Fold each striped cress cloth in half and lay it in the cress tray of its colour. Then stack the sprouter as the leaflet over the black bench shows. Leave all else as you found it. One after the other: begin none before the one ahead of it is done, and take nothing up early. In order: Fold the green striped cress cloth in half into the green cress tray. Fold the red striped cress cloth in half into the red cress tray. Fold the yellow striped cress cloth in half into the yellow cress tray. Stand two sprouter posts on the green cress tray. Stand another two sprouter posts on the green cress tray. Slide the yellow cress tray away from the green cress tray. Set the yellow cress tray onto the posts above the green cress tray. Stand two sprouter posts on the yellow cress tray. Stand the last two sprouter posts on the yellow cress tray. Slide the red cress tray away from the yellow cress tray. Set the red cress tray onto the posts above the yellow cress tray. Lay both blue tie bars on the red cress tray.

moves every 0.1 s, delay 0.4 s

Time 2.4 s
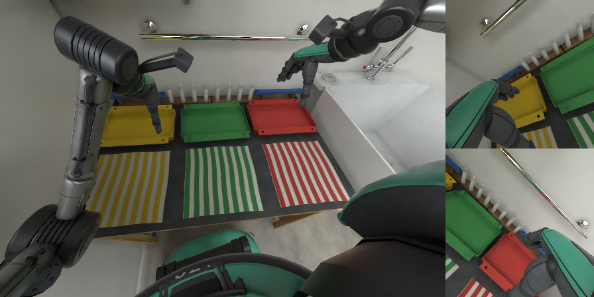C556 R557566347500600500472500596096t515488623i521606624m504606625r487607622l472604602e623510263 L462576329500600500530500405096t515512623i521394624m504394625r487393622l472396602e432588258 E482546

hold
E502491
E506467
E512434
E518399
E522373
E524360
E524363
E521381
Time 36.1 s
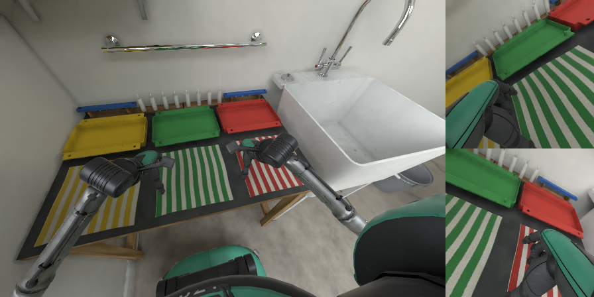C552 R523618325485599494494505600072t515488623i515606624m507544574r490540566l478539559e595597253 L457615312514599503523500403072t516512623i515394624m507456574r490460566l478461560e414599219 E486542

R489493498e490503503
hold
R499499500
hold
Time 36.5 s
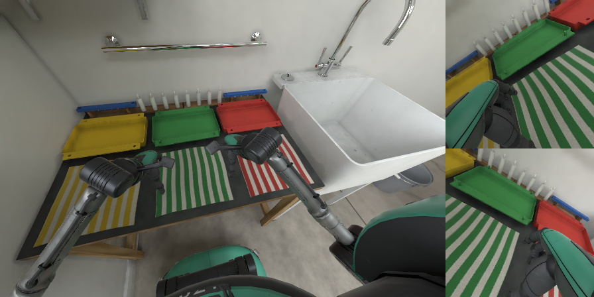C552 R510612324487599496480501598072t515488623i515606624m507544574r490540566l478539559e583602256 L457615312514599503523500403072t516512623i515394624m507456574r490460566l478461560e414599219 E486542

hold
hold
R500500500500499500500
Li501500500m499500502
Li503500500m499498517
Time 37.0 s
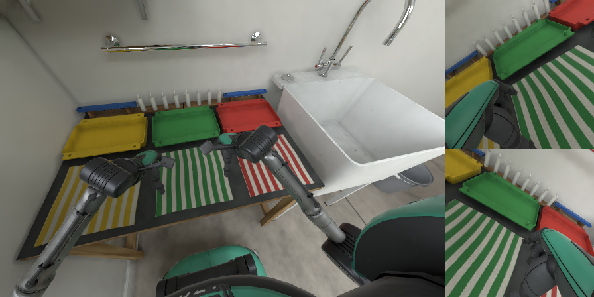C552 R507611324487599497477500597072t515488623i515606624m507544574r490540566l478539559e580603257 L457615312514599503523500403072t516512623i515394624m507456574r490460566l478461560e414599219 E486542

Li506500501m498478541
Li507500501m500456545
Lm501447531
Lm502463511
Lm501477501
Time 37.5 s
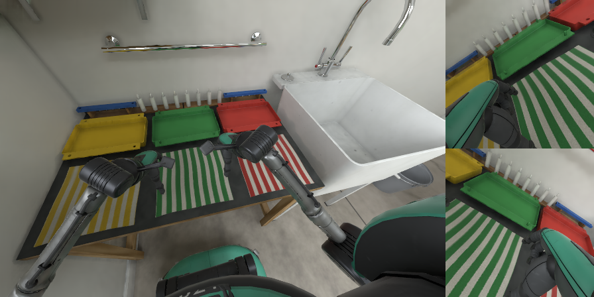C552 R507611324487599496476500597072t515488623i515606624m507544574r490540566l478539559e581603257 L457615312514599503523500403072t515512623i517394624m506456586r490460566l478461560e414599219 E486542

hold
Lm500495499
hold
Ri501500500m499500504
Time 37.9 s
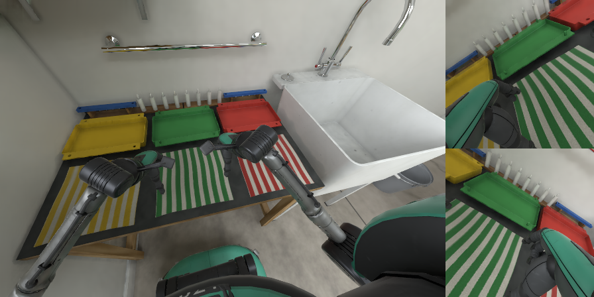C552 R507611324487599496477500597072t515488623i515606624m507544574r490540566l478539559e581603257 L457615312514599503523500403096t515512623i523396625m506401627r490460566l478461560e414599219 E486542

Ri504500500m499502521
Ri506500500m498522542
Ri507500500m500555544
Rm501553527
Rm502535508
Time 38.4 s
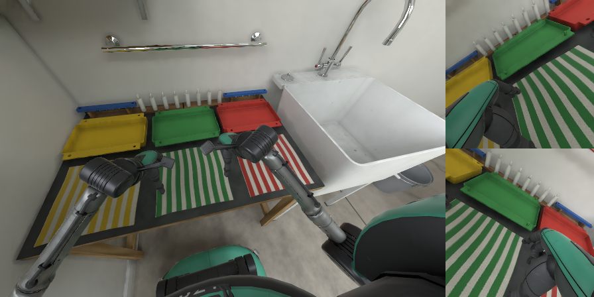C552 R507611324487599496477500597072t515488623i516606624m506544575r490540566l478539559e581603257 L457615312514599503523500403096t516512623i523396625m506394626r490460566l478461560e414599219 E486542

Rm501517499
Rm500508499
hold
hold
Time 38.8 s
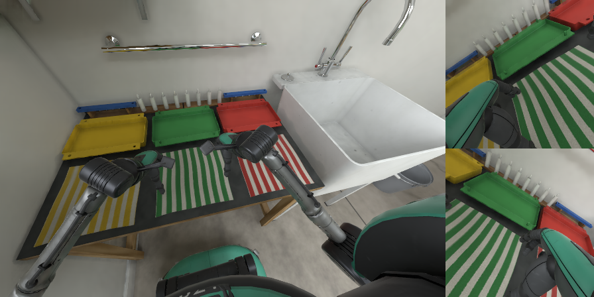C552 R507611324487599496477500597094t515488623i523605624m505590626r490540566l478539559e581603257 L457615312514599503523500403096t516512623i523396625m506394626r490460566l478461560e414599219 E486542

hold
hold
hold
hold
hold
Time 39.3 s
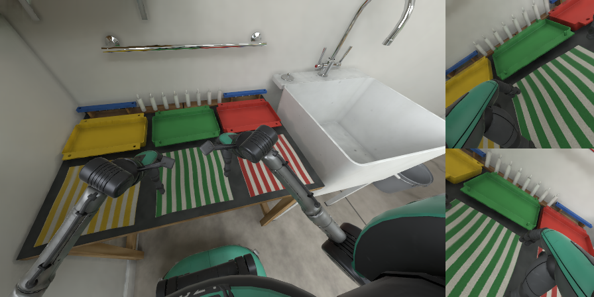C552 R507611324487599496477500597096t515488623i524605624m506606625r490540566l478539559e581603257 L457615312514599503523500403096t516512623i523396625m506394626r490460566l478461560e414599219 E486542

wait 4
R499504500 L501502500
R498509500501500501500 L501505500
R498514499 L501508500501500500500
R498516499501500501500 L501509500
R497517499501500501500 L501510500501500499500
R497517500501500501500 L501509500501500499500e497498495
R498515499 L500508500
R498512500501500501500 L501506500501500500500
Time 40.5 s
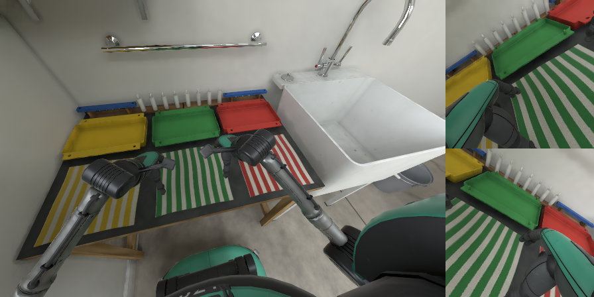C552 R507614324486599497476499597096t515488623i524605624m506606625r490540566l478539559e581603255 L458617312514599504523500403096t516512623i523396625m506394626r490460566l478461560e414600218 E486542

R499507500
L500501500
hold
hold
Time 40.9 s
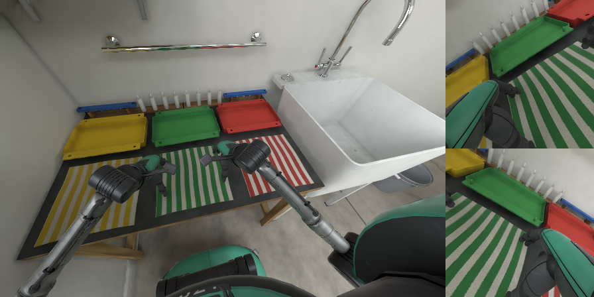C552 R506621324485599498476498597096t515488623i524605624m506606625r490540566l478539559e582603252 L458621312514599505523501403096t516512623i523396625m506394626r490460566l478461560e414599216 E486542

R500500499
hold
R500501500 L500501500
R500502500 L500502500
R500503500 L500504499
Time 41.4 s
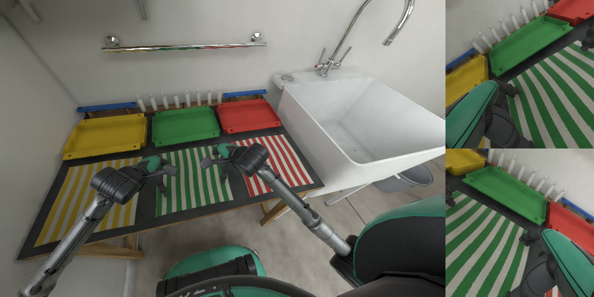C552 R505623324484599499476497597096t515488623i524605624m506606625r490540566l478539559e583603251 L458622312515599505523502403096t516512623i523396625m506394626r490460566l478461560e414599215 E486542

R500504500 L500504499
R500504500 L500504500
R500504500 L500503500
R500503500 L500502500
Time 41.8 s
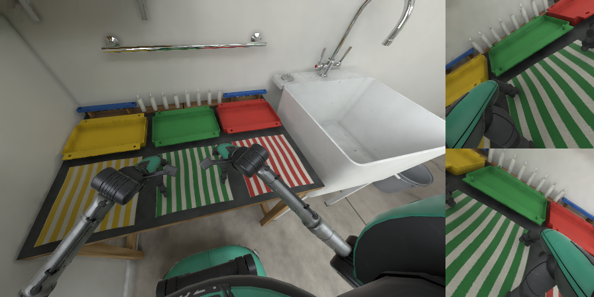C552 R505623324484599499476497597096t515488623i524605624m506606625r490540566l478539559e583603250 L458623312515599505523502403096t516512623i523396625m506394626r490460566l478461560e414599215 E486542

L500501500
hold
hold
hold
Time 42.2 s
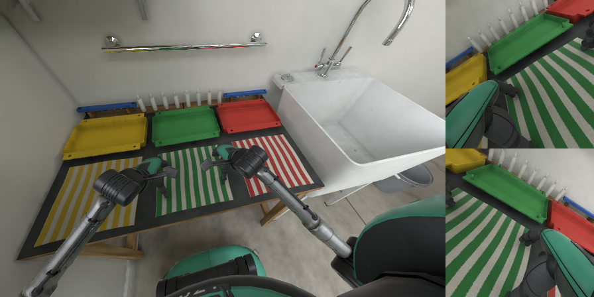C552 R505625324484599499476497597096t515488623i524605624m506606625r490540566l478539559e583603250 L458624312515599506523502403096t516512623i523396625m506394625r490460566l478461560e414599214 E486542

Lm500499500
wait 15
Lm499499500
hold
hold
hold
R500501500 L500501500
R500502500
R500503500
R500503500 Lm500499500
R500502500
hold
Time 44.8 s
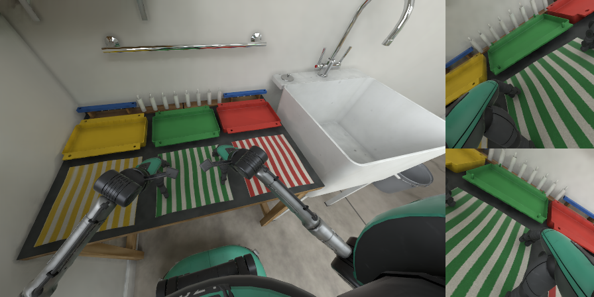C552 R505625324484599499476497597096t515488623i524605624m506606625r490540566l478539559e583603250 L458624312514599506523502403096t516512623i523396625m506394625r490460566l478461560e414599214 E486542

hold
hold
hold
hold
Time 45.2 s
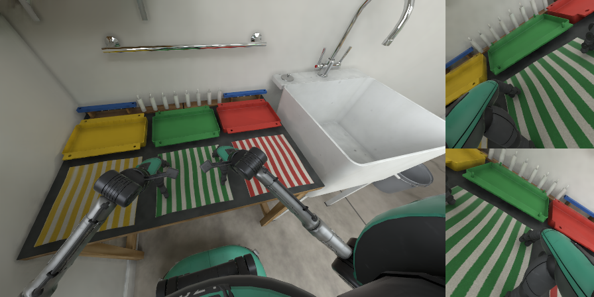C552 R505626324484599499476497597096t515488623i524605624m506606625r490540566l478539559e583603249 L458624312514599506523503403096t515512623i523396625m506394625r490460566l478461560e414599214 E486542

hold
Rt501499500
hold
Rt501500499
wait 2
Rt501500501
Rt499500501
Rt499500501
hold
R500501500
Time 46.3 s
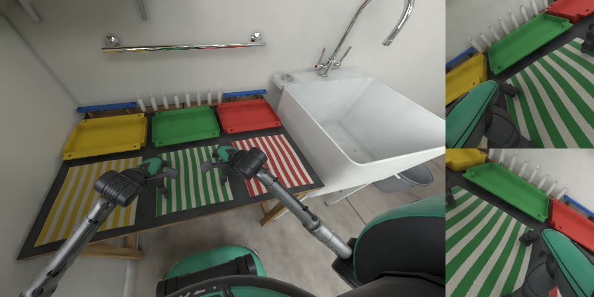C552 R505626324484599499476497597096t516488622i524605624m506606625r490540566l478539559e583603249 L458624312514599506523503403096t515512623i523396625m506394625r490460566l478461560e414599214 E486542

R500502500
Rt498501500i500499501m500499500 Lt500498500i500501500m500501500
R500502500t498502500 Lt500493502i500503501m500504501r500500499l501500499
Rm500498501 Lt500486504i500507502m500509501r500500497l501500497
L500501500t499501500i500496499m500502500r500500501l501500500
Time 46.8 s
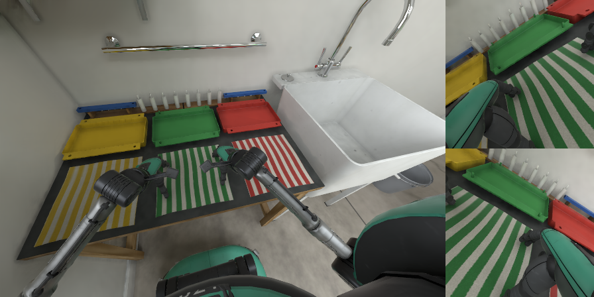C552 R505626324484599499477497597096t516488623i524605624m506606625r490540566l478539559e583603249 L458624312514599506523503403096t515512623i523396625m506394625r490460566l478461560e414599214 E486542

Rt498503501m501498501 Ll500500501
Rt498503501 Lt499506498r500500502
hold
Rt498504500m501497500 Lt500504499
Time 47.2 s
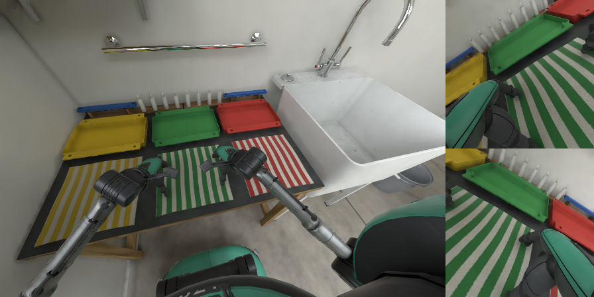C552 R505627324484599499477497597096t516488623i524605625m506606625r490540566l478539559e583604249 L458624312514599506523502403092t516506625i523402627m506396625r490460564l479461558e414599214 E486542

Lt500501500
Rt499507502i500499500m500499500 Lt500497501i500502500m499502500
Rt500503501i500498500m499497500
Ri500498500m499496500 Lm499503501
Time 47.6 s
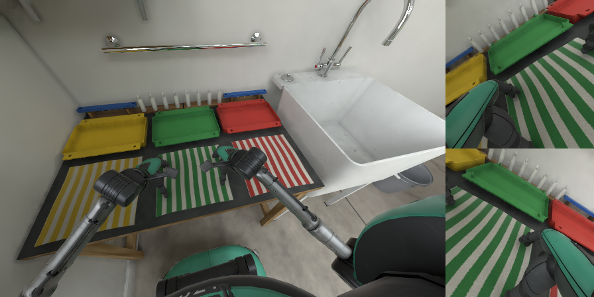C552 R505626324484599499477497597096t516488623i524605625m506605625r490540566l478539559e583604249 L458624312514599506523502403096t515511623i523396625m507396625r490460566l479461559e414599214 E486542

Rt500503501 Lt500494502i500504501m500506501r500500499
Rm500497501 Lt500487503i500508502m500509501r500500497l500500498
Rt500504501m500497501 Lt500485503i500509502m500511501l501500497
Rt500506502i500498501m500495501 Lt500485503i500508501m500511501r500500497
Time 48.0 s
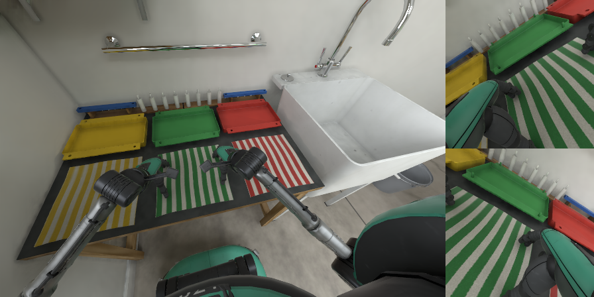C552 R505626324484599499477498597096t515490623i524602625m506604625r490540566l478539559e583603249 L458624312514599506523502403096t515511624i523398625m506396625r490460566l479461559e414599214 E486542

Rt500507502m500494501 Lt500490502i500504500r500500497l501499498
Ri500497500m500495500 Lt500490501i500503500m500508500r500500497l500500498
Rt500507502i500498500m500497500 Lt501486501i500505500m499509500r500500497l500500498
Rt500520503i500492501m500492500r500500498l501501498 Lt500488501i500504500r500500497l500500498
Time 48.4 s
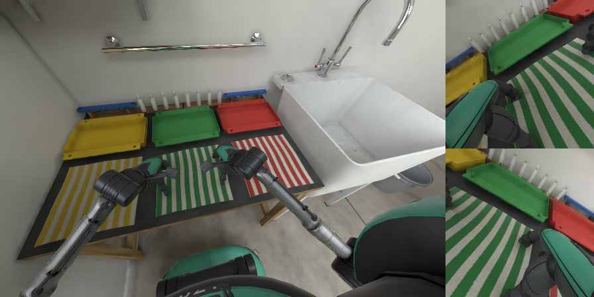C552 R505626324484599499476497597096t515490624i524602625m506603625r490540566l478539559e583603250 L458624312514599506523502403082t515501626i523406627m507401625r490460563l479461557e414599215 E486542

Rt501533502i499486502m500486500r500500497 Lt500492500i500502499m500504499l500499498
Rt501533501i499486502m500486500r500500497l501501497 Lt500497499i500499499r500499498l500499498
Rt501529499i499490501m500489500r500500497 Lt500499499i500497499m500499500
Rt501520498i500496499m500496500r500500497l500500498 Lt500501500i500496500m500497501r500500501l501501501
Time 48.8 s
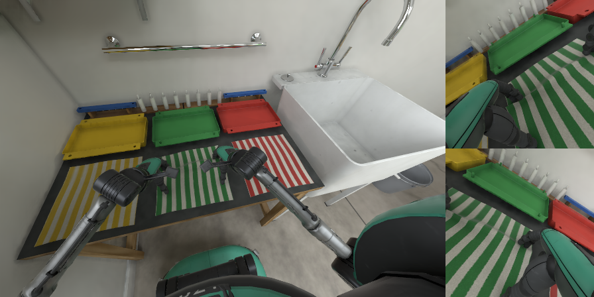C552 R505626324484599499476498597092t515492624i524598626m506600625r490540566l478539559e583604250 L458624312515599505523502403071t515496627i523412627m506408626r490460560l479460554e414599215 E486542

Rt500509499i500501499m500501500r500500497l500500498 Lt500504499i500494500m500495501r500500504l500500503
Rt499503499i501503499r500500497l500500498 Lt500506498i501493499m500493500l500501504
Rt499502499i501502499m500501500 Li501497499m500495500r499500507l500501506
Rt499499499i501503499m500502500r500500501l501500500 Lt500503499r499499504
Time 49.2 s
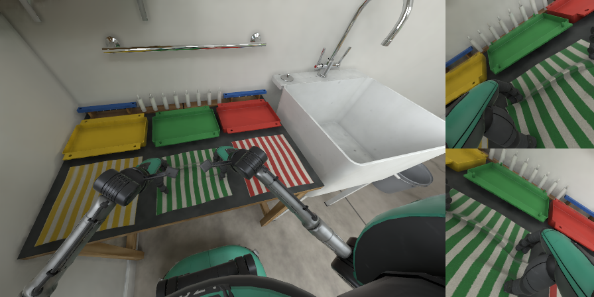C552 R505626323484599498476498597057t516512627i523583628m506585625r490540562l479540556e583604250 L458624312515599505523502403070t515496626i523411626m506411625r490460558l479459552e414600215 E486542

Rt499492499i500506499m500505500r500500503l500500502 Li500501500m500494500r500500502l500500502
Rt499488499i500509499m500508500r500499504l500499506 Lt500499500r500500501l500500501
Rt499488499m500507500r500500502l500499505 Lm500493500
Rt498486499i500504500m500505500r500500502 Lm499493501
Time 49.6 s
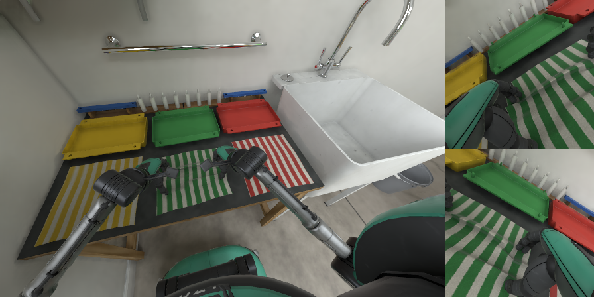C552 R505626324484599498476498597058t516512625i523584626m506586625r490540559l479540554e583604250 L458624312514599506523502403079t515501624i524405625m507410625r490460564l479461558e414600215 E486542

Rt498486499m500502500r500500502
Rt498487499 Lm499493501
Rt498491499i500498500m500498500r500500502 Lt500498500i500502500m500496501
Rt499504500r499501501
